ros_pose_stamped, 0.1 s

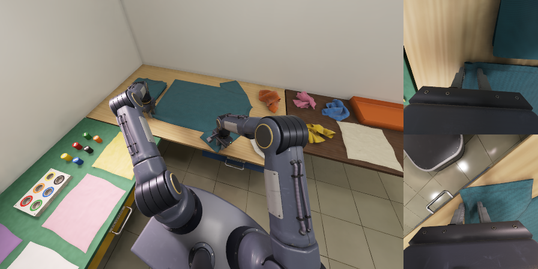R 456 140 774, 1 0 -100, 37 93 1, 30. L 459 664 774, 1 0 -100, 98 19 1, 30. Base. Head 29 54. Camera 37 37 1478, 51 28 -81, 48 -88 0
right_pose: {position: {x: 0.4565, y: 0.1399, z: 0.7742}, orientation: {x: 0.190, y: 0.982, z: 0.003, w: 0.004}}
right_gripper: {position: 0.0301}
left_pose: {position: {x: 0.4592, y: 0.6643, z: 0.7742}, orientation: {x: 0.637, y: 0.771, z: 0.002, w: 0.003}}
left_gripper: {position: 0.0298}
base: {forward: 0.0000, left: 0.0000, turn_left: 0.000}
head: {pan: 0.499, tilt: 0.949}

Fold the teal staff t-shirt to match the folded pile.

right_pose: {position: {x: 0.4561, y: 0.1389, z: 0.7723}, orientation: {x: 0.190, y: 0.982, z: -0.001, w: 0.000}}
right_gripper: {position: 0.0297}
left_pose: {position: {x: 0.4579, y: 0.6643, z: 0.7717}, orientation: {x: 0.637, y: 0.771, z: 0.000, w: 0.001}}
left_gripper: {position: 0.0292}
